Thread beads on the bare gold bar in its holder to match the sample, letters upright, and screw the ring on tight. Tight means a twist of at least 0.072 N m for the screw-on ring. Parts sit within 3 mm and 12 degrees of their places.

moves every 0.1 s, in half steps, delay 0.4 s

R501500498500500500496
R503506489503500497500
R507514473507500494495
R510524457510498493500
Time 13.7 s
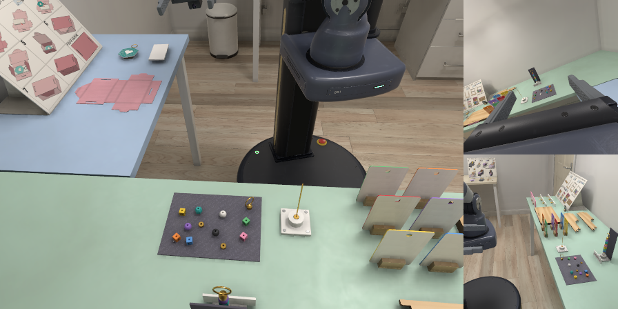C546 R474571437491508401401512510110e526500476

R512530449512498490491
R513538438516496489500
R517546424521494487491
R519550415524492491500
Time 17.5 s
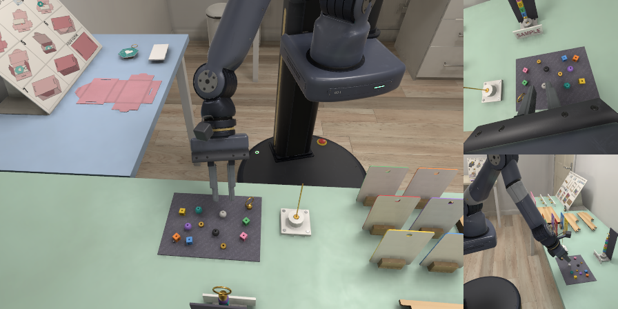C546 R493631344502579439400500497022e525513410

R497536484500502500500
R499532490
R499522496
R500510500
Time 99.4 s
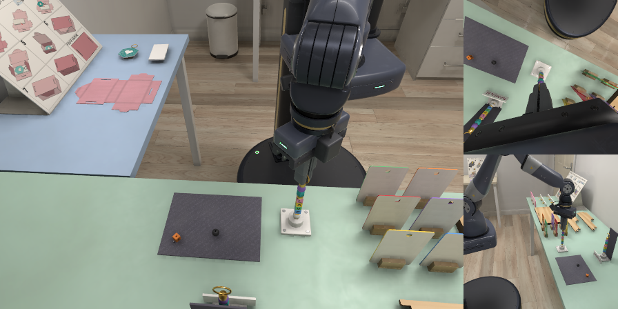C546 R529608337500600499584500554002e554503404

R502504501499604498500
R502504501499604498500
R502502501502604499500
R504502499502604499500
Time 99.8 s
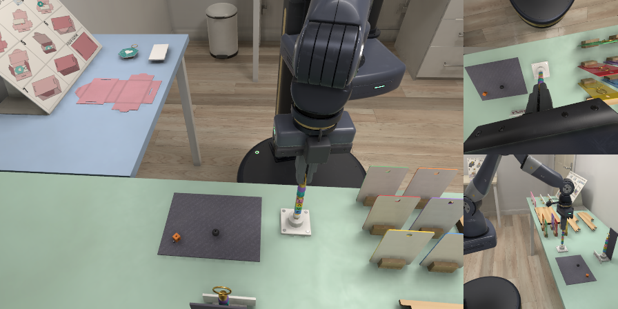C546 R530608337500600499598500481002e554503403

R502502499500606500500
R502502499500604500500
R500502500499604498500
R499502498501604498500
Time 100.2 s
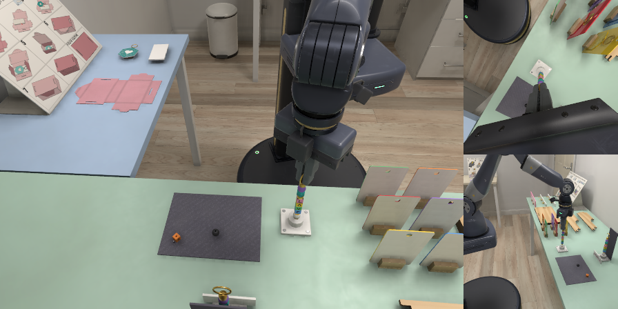C546 R530608337500600499565499424002e555503403

R499502498502604499500
R500502500500604500500
R500502500500604500500
R498502501502604499500
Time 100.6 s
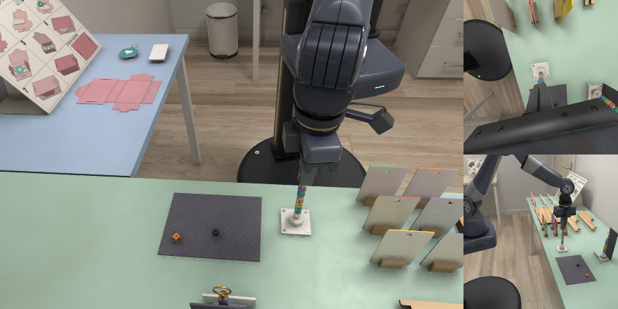C546 R530608337501600499483499402002e554504403

R498502501502606499500
R499502502500606500500
R499502502500598500500
R499502502502562499500
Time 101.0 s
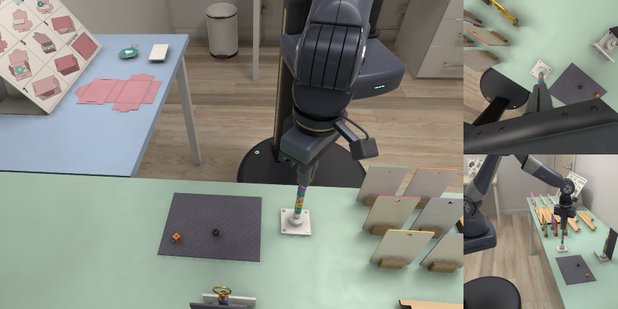C546 R530608336501600499419500441002e554504403

hold
hold
hold
R501502502500500500532
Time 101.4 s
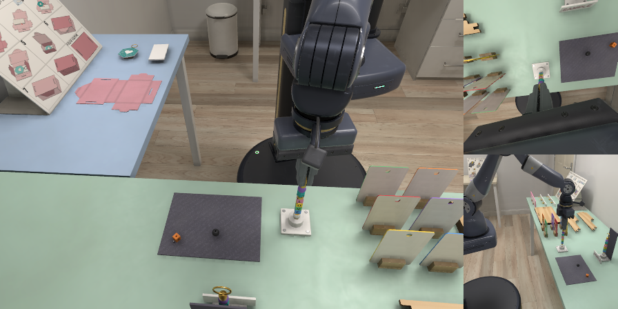C546 R530608336500600498400500509002e554504403

hold
R501500502
hold
hold
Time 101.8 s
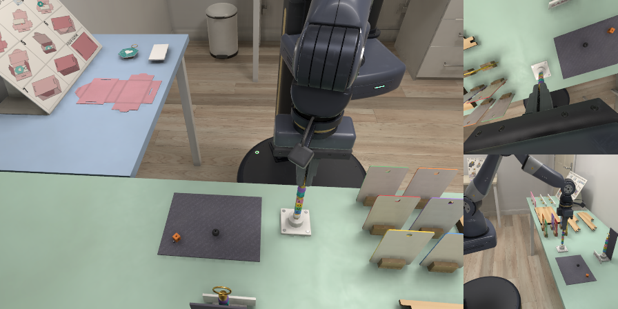C546 R530608336500600499401500513005e554504403

hold
R501500502500476500500
R501500502500432500500
R501498502500402500500
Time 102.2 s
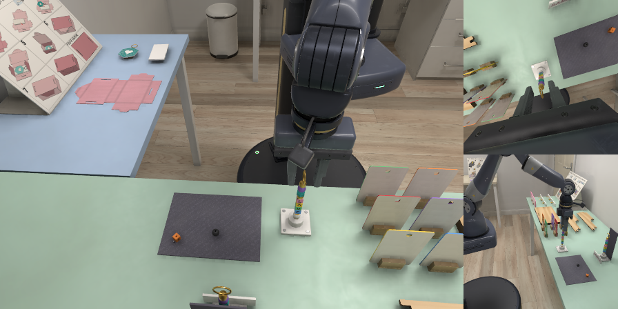C546 R530608336500600499401500513034e554504403

R501498502498392499500
R501498502498390499500
R499500502500390500500
R499498502500388500500
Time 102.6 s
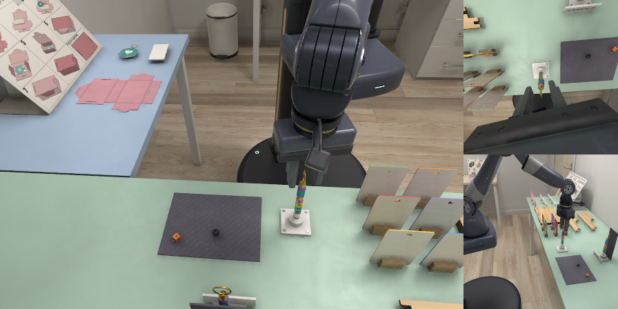C546 R530608336500600499402500480034e554504403

R501500502498390501500
R501498502498390501500
R501498502498390501500
R501498502500390500500
